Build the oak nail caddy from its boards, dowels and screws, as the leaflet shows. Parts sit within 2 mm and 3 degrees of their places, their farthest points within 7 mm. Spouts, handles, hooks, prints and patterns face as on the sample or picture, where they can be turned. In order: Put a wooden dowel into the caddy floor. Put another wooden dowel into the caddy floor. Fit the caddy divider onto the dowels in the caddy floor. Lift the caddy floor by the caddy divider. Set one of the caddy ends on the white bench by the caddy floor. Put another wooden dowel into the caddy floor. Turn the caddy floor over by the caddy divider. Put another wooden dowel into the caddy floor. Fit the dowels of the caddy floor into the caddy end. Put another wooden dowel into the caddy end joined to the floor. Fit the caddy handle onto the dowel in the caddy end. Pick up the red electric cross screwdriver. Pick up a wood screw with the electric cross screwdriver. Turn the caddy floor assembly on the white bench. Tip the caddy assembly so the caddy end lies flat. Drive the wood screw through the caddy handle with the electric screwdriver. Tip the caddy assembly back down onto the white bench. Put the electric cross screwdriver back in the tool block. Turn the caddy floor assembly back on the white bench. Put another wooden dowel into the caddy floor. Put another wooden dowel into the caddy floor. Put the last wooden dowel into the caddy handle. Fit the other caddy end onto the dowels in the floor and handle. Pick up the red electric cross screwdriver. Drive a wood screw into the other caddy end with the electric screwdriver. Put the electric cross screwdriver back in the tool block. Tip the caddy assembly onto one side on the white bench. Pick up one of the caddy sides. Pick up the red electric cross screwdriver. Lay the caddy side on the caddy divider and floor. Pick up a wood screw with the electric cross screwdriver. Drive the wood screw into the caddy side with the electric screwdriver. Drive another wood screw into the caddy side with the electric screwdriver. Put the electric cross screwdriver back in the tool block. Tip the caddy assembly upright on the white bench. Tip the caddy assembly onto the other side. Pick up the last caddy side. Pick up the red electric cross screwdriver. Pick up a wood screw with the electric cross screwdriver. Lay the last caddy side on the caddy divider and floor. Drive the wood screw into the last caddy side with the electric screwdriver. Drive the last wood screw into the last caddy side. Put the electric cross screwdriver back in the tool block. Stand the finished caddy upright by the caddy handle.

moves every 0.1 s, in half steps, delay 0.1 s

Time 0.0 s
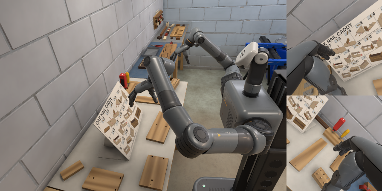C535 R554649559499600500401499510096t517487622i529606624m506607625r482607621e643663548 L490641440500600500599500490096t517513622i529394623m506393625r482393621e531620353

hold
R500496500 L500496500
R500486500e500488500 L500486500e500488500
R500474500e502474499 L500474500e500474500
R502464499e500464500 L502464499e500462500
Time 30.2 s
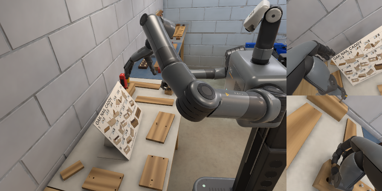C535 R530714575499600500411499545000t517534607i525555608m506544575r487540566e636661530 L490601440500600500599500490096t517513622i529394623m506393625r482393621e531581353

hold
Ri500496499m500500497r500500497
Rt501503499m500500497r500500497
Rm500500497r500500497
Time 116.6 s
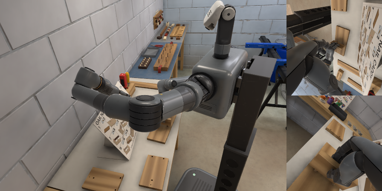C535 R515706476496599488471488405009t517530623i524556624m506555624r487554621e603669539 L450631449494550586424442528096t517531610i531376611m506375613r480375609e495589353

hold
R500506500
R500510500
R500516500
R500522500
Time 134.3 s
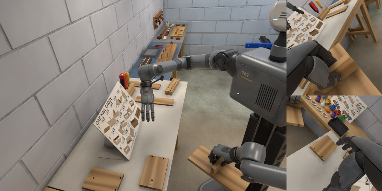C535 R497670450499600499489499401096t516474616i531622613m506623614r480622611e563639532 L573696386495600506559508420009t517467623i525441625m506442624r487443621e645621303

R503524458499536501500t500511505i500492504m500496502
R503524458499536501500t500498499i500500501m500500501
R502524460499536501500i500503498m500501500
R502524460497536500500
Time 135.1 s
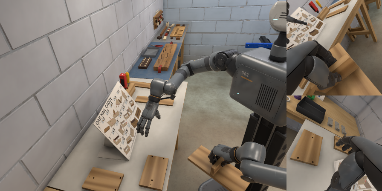C535 R497681432498600498438497422096t516472614i531621614m506622615r480622612e563649526 L573696386495600506559508420009t517467623i525441625m506442624r487443621e645621303

R503526458499536501500
R501524459499536501500
R501524459499536501500
R501524459499536501500
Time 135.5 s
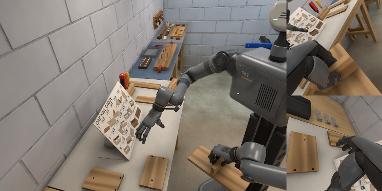C535 R497686423497600497419496442096t516471614i531621614m506622615r480622612e562658516 L573696386495600506559508420009t517467623i525441625m506442624r487443621e645621303

R501524459499536501500
R504524459499534501500
R504524459500534500500
R501526459500536500500
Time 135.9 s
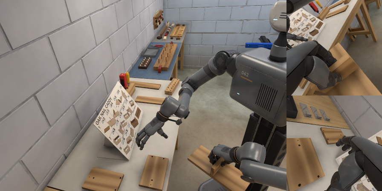C535 R498691415496600496407495463096t516471614i531621614m506622615r480622612e562665507 L573696386495600506559508420009t517467623i525441625m506442624r487443621e645621303

R501526459499536501500
R503524458499536501500 Lm500517490r500505499
R503524458500536500500
R502524460500534500500
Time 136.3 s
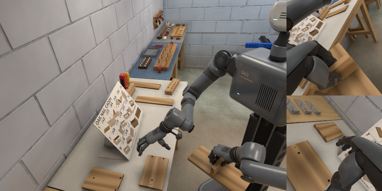C535 R498697405495600497400495494096t516471614i531621614m506622615r480622612e562672488 L573696386495600506559508420009t517467623i525441625m506442624r487443621e645621303

R502524460499534501500e497508436 Lr500506498
R502528460500534503500e498504438
R501532465501532501500
R500536473500524500500
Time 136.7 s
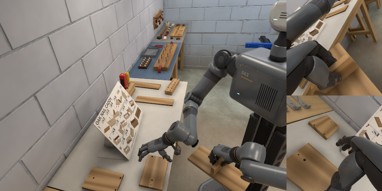C535 R498703397494600498402494517096t516471614i531621614m506622615r480622612e561673478 L573696386495600506559508420009t517467623i525441625m506443624r487444621e645621303

R500538482499514501500
R499534490499508501500
R500524497
R500514500
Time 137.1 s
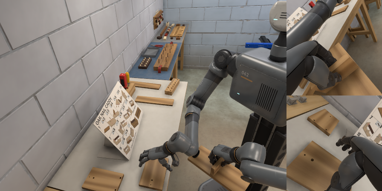C535 R498711393494600498404494527096t516471614i531621614m506622615r480622612e563674470 L573696386495600506559508420009t517467623i525441625m506443624r487444621e645621303

hold
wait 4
R501498501
hold
hold
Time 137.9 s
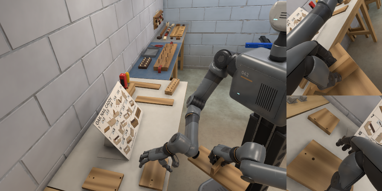C535 R498711393494600498404494527096t516471614i531621614m506622615r480622612e563674470 L573696386495600506559508420009t517467623i525441625m506443624r487444621e645621303

hold
E490500
E466500
E438500
E421500
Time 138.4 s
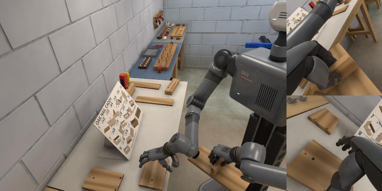C535 R498711393494600498404494527096t516471614i531621614m506622615r480622612e563674470 L573696386495600506559508420009t517467623i525441625m506443624r487444621e645621303

E426500
E450500
hold
hold
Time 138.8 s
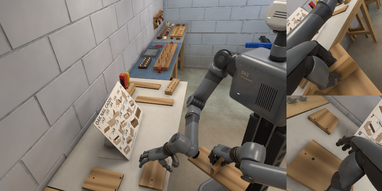C535 R498711393494600498404494527096t516471614i531621614m506622615r480622612e563674470 L573696386495600506559508420009t517467623i525441625m506443624r487444621e645621303

hold
hold
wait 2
R499504502
R497510501
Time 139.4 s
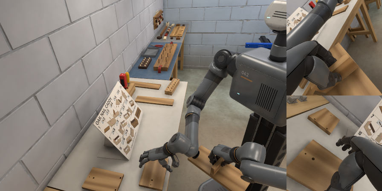C535 R498712393494600498404494527096t516471614i531621614m506622615r480622612e563674470 L573696386495600506559508420009t517467623i525441625m506443624r487444621e645621303

R495520502
R495530502498502499500
R496534500
R496532500
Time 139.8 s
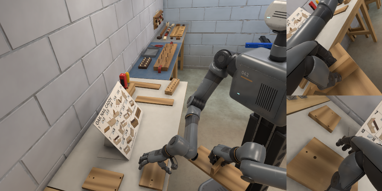C535 R496717394494600497404495528096t516471614i531621614m506622615r480622612e563674470 L573696386495600506559508420009t517467623i525441625m506443624r487444621e645621303

R498526499
R500518500
R500512500
hold
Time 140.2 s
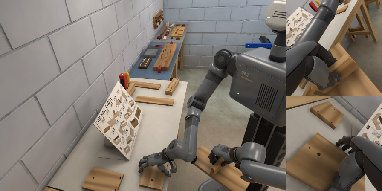C535 R496722393494600497404495528096t516471614i531621614m506622615r480622612e564674469 L573696386495600506559508420009t517467623i525441625m506443624r487444621e645621303

R502504501t501500500
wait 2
R502504501502500501500t501504502i500498502m500498502r500495503
R502502501t501506503i499495504m500495504r501493504
Rr501494504
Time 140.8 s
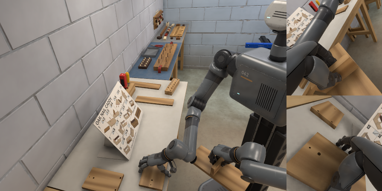C535 R496722393495600497404496528096t516471614i531620614m506622615r481621612e564674469 L573696386495600506559508420009t517467623i525441625m506443624r487444621e645621303

Rt500504502i499493504m500495504r501495503 Lt508452470r500507498
Ri499493504m500495504r500495503
Ri500498501m500494503r501495503
Rt501505502m500493504r500495503
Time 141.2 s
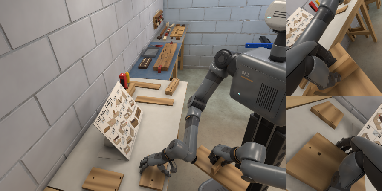C535 R496722393495600497404496528096t516473615i530614619m506617620r481614617e564674469 L573696386495600506559508420009t517467623i525441625m506443624r487444622e645621303

Rt500506502i500502499m500492503r500496503
Rm500492503r500495502
Rt500505502m500491503r500500499
Rr500501499
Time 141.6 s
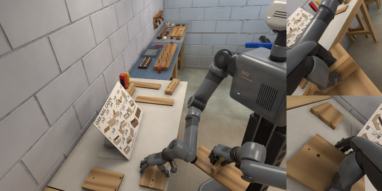C535 R496721393494600498404495528096t517477617i530615619m506614622r482609620e564674469 L573696386495600506559508420009t517467623i525441625m506443624r487444622e645621303

Rt501500500
Rm500491502r500501500
Rt500499500 Lr500508497
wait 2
Rt500499500m500493502
